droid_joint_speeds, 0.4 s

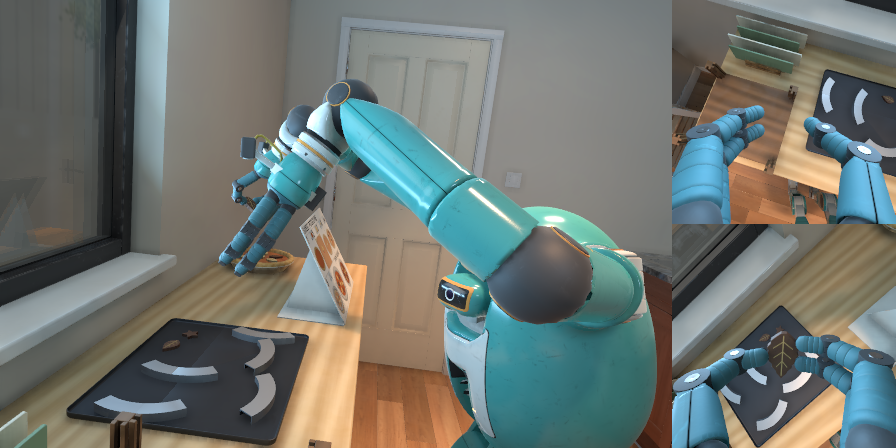R joints 116 61 -72 90 -103 104 15, 577 -239 337, 43 -33 -84, -78 -61 -16, 26, tips 0 -24 129, 12 20 131, -12 18 130. L joints 97 66 -44 96 -105 99 -41, 578 242 345, 54 2 -84, 1 -100 -1, 44, tips 0 31 146, 12 -30 146, -12 -30 146. Torso joints 466. Base. Camera 556 840 496, -16 -97 -17, -98 15 10

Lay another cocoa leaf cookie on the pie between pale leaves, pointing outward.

[0.00, 0.00, 0.00, -0.01, 0.00, 0.00, 0.00, 0.91, 0.000, 0.000, 0.000, 0.000, 0.000, 0.000, 0.000, 0.000, 0.000, 0.00, 0.00, 0.00, 0.00, 0.00, 0.00, 0.00, 0.65, 0.000, 0.000, 0.000, 0.000, 0.000, 0.000, 0.000, 0.000, 0.000, 0.000, -0.014, -0.092, 0.043]
